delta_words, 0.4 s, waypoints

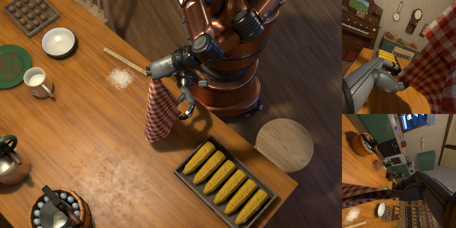R -66 1097 590, -32 90 31, -90 -18 -40, 0, tips 15 37 104, 19 44 106, 4 37 105, -11 38 102. L 6 1449 607, -58 26 -77, -80 0 60, 19, tips 13 -23 104, 18 -54 105, 3 -53 106, -11 -56 102. Camera 2418, -1 92 39, 100 1 0

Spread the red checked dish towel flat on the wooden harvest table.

R right 0 tipaway 0 open 1t499511496i498490497m500498499r500500500 L right 0 close 16t500493500i500509500m500510500r500508500
